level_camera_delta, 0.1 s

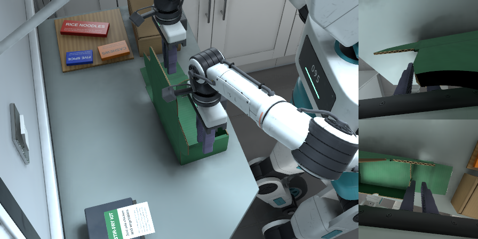R -24 904 843, 1 100 -5, -36 5 93, 16. L 64 929 609, 2 100 -7, -34 7 94, 26. Base. Camera 1931, 0 81 59, 100 0 0

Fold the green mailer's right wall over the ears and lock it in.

R480494545485500494484 L501510495503500501499 B500500500
